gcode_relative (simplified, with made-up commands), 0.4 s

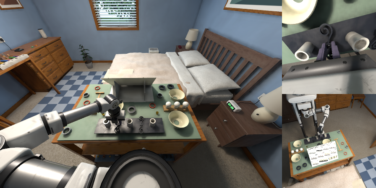R 565 153 66, 0 1 -100, 0 -100 -1, 17. Base. Head 0 45. Camera 252 0 659, 71 0 -71, 0 -100 0

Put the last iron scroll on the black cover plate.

G91 G1 X-0.1 Y0.1 Z-6.8 A0.0 B0.0 C0.0 S0.4
